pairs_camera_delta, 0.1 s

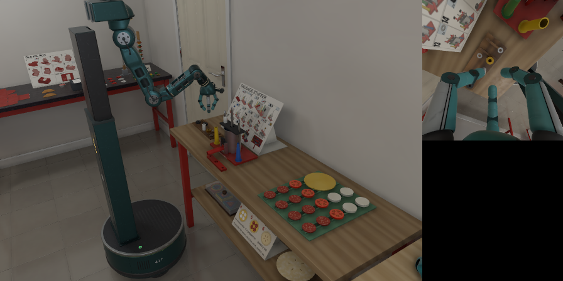R -14 -184 1939, 5 89 46, -84 29 -46, 36, tips 0 -26 152, 23 13 152, -23 13 153. Base. Camera 906, -5 -89 -46

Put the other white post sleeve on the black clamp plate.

position x=-15 y=+18 z=+44 rotation rx=-0.3 ry=-4.9 rz=-2.5 grip=+1 thumb thumb_x=+0 thumb_y=+0 thumb_z=+0 index index_x=+1 index_y=+0 index_z=+0 middle middle_x=+0 middle_y=+0 middle_z=+0 | base forward=+0 left=+0 turn_left=+0.0
